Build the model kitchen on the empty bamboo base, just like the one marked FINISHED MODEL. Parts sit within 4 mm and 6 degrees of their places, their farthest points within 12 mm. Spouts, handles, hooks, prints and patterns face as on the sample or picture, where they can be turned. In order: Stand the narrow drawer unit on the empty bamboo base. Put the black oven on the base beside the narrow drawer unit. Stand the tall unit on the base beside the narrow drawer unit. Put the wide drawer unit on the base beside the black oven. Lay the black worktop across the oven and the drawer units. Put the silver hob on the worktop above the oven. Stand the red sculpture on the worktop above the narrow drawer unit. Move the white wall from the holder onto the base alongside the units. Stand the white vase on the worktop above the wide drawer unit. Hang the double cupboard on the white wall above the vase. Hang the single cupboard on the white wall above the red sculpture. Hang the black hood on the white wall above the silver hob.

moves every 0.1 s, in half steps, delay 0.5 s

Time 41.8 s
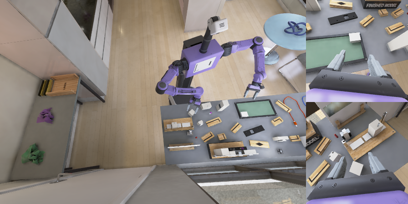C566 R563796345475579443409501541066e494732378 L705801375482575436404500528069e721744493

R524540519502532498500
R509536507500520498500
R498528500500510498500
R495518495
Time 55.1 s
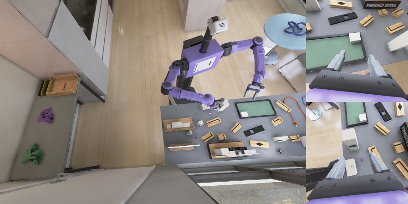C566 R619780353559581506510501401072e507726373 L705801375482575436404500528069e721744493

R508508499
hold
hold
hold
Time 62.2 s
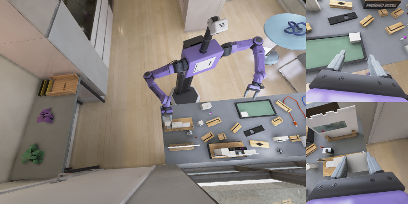C566 R504783320504580440400500493054e464759425 L705801375482574436404500528069e721744493

R510500489498500502500
R510500489
R510500489
R510500489500502500500
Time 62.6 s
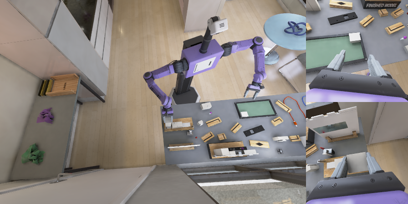C566 R506783318504580440400500493054e464758423 L705801375482575436404500528069e721744493

R510500489
R507502491
R505506495
R502512498
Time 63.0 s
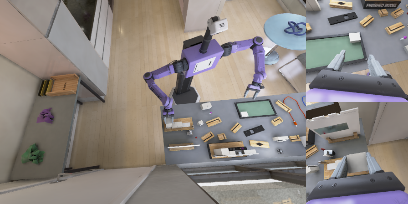C566 R507784316504579439400500493054e464756421 L705801375482575436404500528069e721744493

R500512502
R500514502
R500512502
R500514502
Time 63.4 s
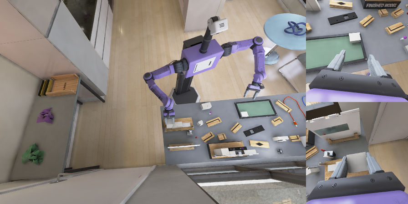C566 R509784314503579439400500494054e464754419 L705801375482575436404500528069e721744493

R500514502
R500514502
R500512500
R502508500
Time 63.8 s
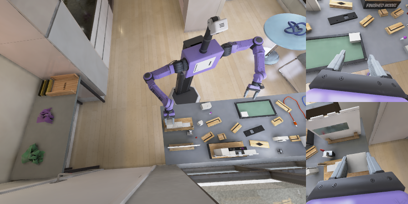C566 R509786314504579439400500494054e464754419 L705801375482575436404500528069e721744493

hold
hold
R500500498500500500500
hold
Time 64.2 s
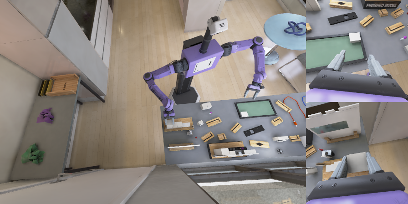C566 R509789314503579439400500494054e464755419 L705801375482575436404500528069e721744493

R500500500
hold
hold
hold
R500502500500500500510
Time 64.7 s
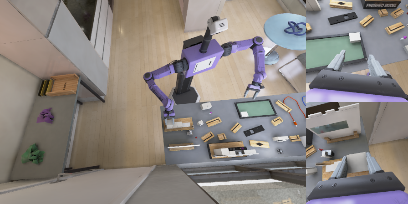C566 R509789314503579439400500494054e464755419 L705801376482574436404500528069e721744493

hold
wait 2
R500498500
R499484506
R500462514
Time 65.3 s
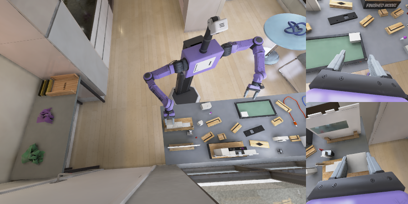C566 R509789314503579439400500494062e464755419 L705801375482574436404500528069e721744493

R504436529500496500500
R513418540500492500500
R536432547500480500500
R562462549502468500500
R584496548502458500500
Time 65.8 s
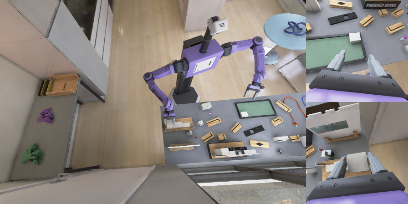C566 R509789314503579439400500494064e464755419 L705801375482574436404500528069e721744493

R597516545502452500500
R601526546502450500500
R601530546502450498500
R601530546500450498500
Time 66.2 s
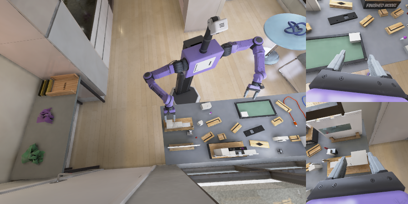C566 R511778319506579439400500490064e464756421 L705801375482574436404500528069e721744493

R599530548500450498500
R599530548500448500500
R599530548502448500503
R599530548502448500500
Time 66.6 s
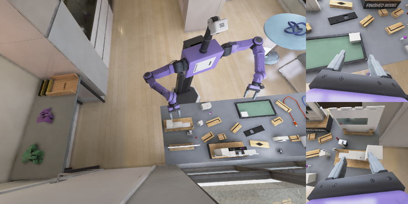C566 R525778327520580443406499466064e464757422 L705801375482575436404500528069e721744493

R599528548502450500500
R597528547500450498500
R597528547500450498500
R597530547500448500500
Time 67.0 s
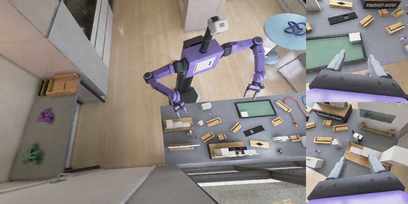C566 R541783334535580451419499442064e464756420 L705801375482574436404500528069e721744493

R596530549500448500500
R596530549500448500500
R596530549502450500500
R594530549502450500500
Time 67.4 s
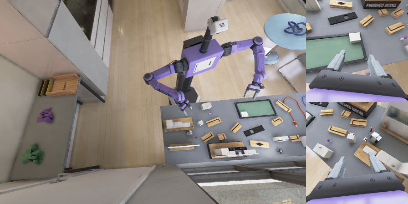C566 R556788342546580463438500422067e465751414 L705801375482574436404500528069e721744493

R594530549502450500500
R594530549500450498500
R594530549500450498500
R591530546500452498500
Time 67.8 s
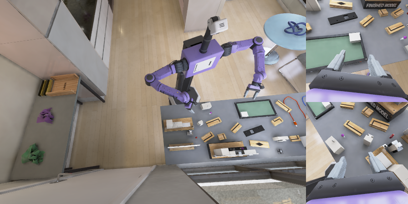C566 R572793350555581477463499407067e469740404 L705801375482575436404500528069e721744493

R583528541500456500500
R566528531500468500500
R548526521500480500500
R529520512
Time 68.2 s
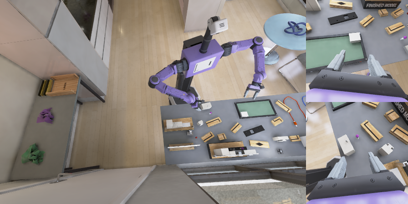C566 R587797358558581494489500401067e480730391 L705801375482575436404500528069e721744493

R515514506
hold
R502504500
hold
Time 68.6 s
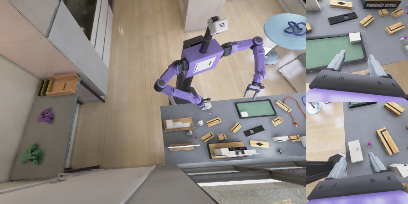C566 R600802364558581508514500401067e493727380 L705801375482575436404500528069e721744493

hold
hold
R510518503
R520538505
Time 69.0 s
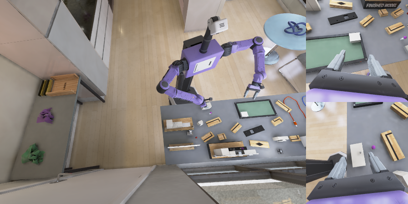C566 R604805366557581511518500402067e497727378 L705801375482574436404500528069e721744493

R531558506500500498500
R535566507
R531558506
R524544505
R516528504
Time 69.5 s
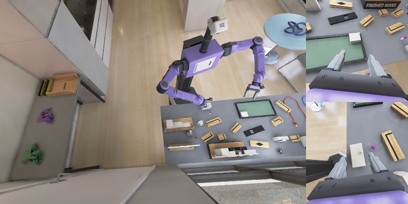C566 R604806366558581511518500402067e497727377 L705801375482574436404500528069e721744493

R508516501498502500500
R504508501
hold
R502500500500500500500
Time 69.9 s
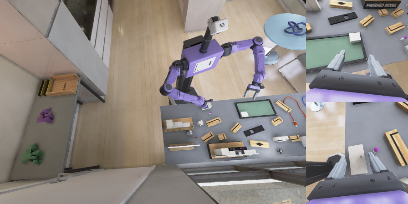C566 R609815367558581511518501402067e504731373 L705801375482575436404500528069e721744493

hold
hold
hold
R500500500500500500460
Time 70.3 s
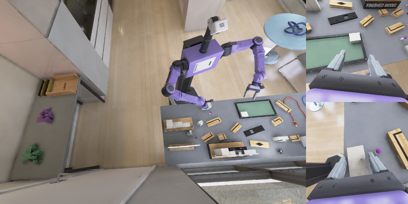C566 R611819367558581510517500401067e508732371 L705801375482574436404500528069e721744493

R498500500500500500460
R498500500500500500460
R498500500500500500490
R500488500500500500490
R500464500500500500490
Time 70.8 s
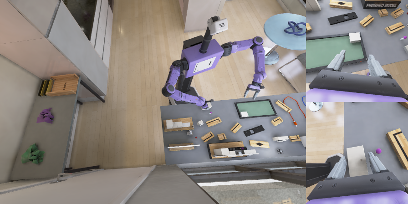C566 R611819367558581510517500401067e508732371 L705801375482574436404500528069e721744493

R497438496500506500500
R488422486500518500500
R477420475500530500500
R468430465500540500500
R463440459500546500500
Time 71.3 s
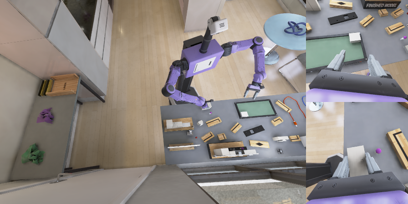C566 R611819367558581510517500401049e508732371 L705801375482574436404500528069e721744493

R461448456500550500500
R462450454500552500500
R461452456500552500500
R461452456500552500500
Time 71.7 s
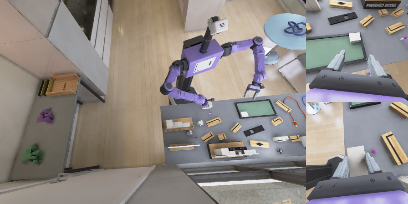C566 R610808365559581505510500400049e503726374 L705801375482574436404500528069e721744493

R459452456500550500500
R459452456500550500500
R457452456500550500500
R457452456500552500500
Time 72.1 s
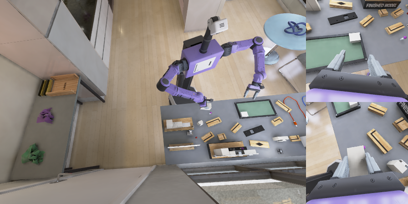C566 R604799359558581490483500401049e497720380 L705801375482574436404500528069e721744493

R457452458500552500500
R457452458500552500500
R457450458500550500500
R457450458500550500500
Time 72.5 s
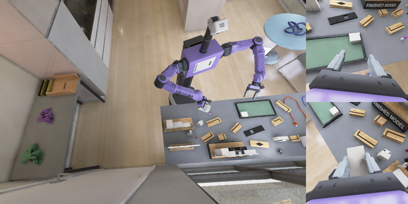C566 R597792352553581474457500410049e493716385 L705801375482574436404500528069e721744493

R457450458500550500500
R457452460500552500500
R455452460500552502500
R455452460498552502500
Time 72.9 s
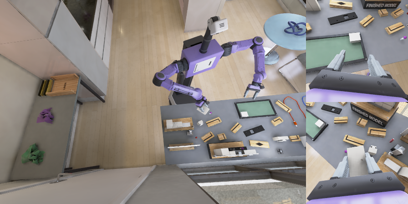C566 R591784345544581461433500426049e490714388 L705801375482574436404500528069e721744493

R455450460498550502500
R455452462498550500500
R455452462500550500500
R454452464500550500500
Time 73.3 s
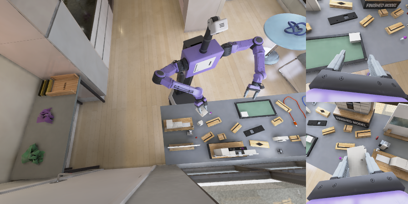C566 R584777338532581450415501447049e490710391 L705801375482574436404500528069e721744493

R458454466500548500500
R464460471500542500500
R473468478500534500500
R480478485500522500500
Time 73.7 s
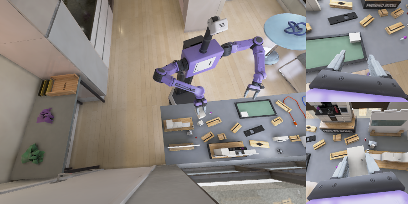C566 R577769331516581443404500473049e492706392 L705801375482574436404500528069e721744493

R487486490500514500500
R493492495
hold
hold
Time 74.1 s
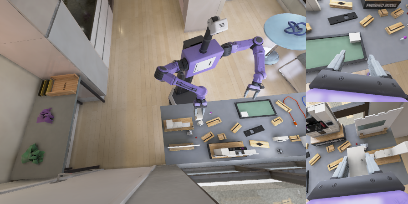C566 R570762326501581441400500499049e495701393 L705801375482574436404500528069e721744493

hold
B503500500
B513500499
B527500497
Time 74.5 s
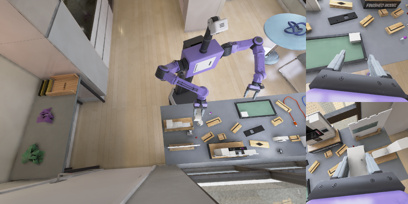C566 R567759323494581442400500510049e497700394 L705801375482574436404500528069e721744493

B541500494
B551500492
B558499492
B562499492
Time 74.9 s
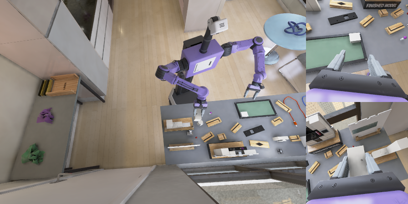C566 R567759323494581441401500510049e497699393 L705800375482574436404500528069e721744493

B562499493
B558500495
B550500495
B540500495
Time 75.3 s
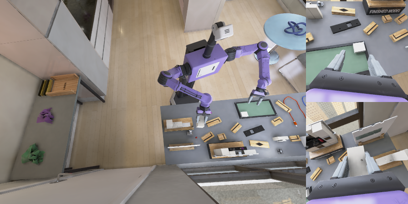C566 R571759306494581442401500511049e501699379 L710801356481574436404500529069e726744477

B527500496
R497494510498500500500 B513500498
B503500492
B499500476
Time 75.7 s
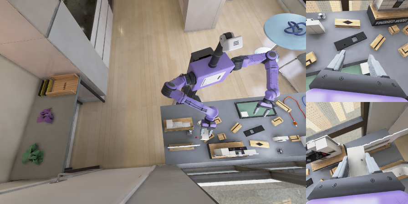C566 R576759281492581442401500513049e507699357 L716801329480575437405500531069e735744449

R497496506 L497496504 B499500458
R494502497 L497500496 B500500445
B501500441
L497500496 B500500446
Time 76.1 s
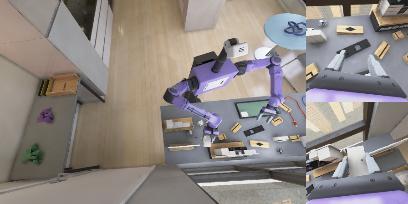C566 R577760272492581442401500514049e510699346 L718801318479575437405500532069e739744435

B500500459
R503494506 B500500478
L505500505
R506498499 L506502501
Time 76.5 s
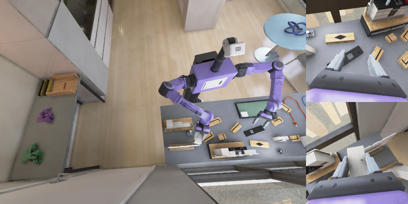C566 R558759278484581443404500527049e502699357 L703801305471574440410500544069e739744421

L504502501
hold
hold
R500498502
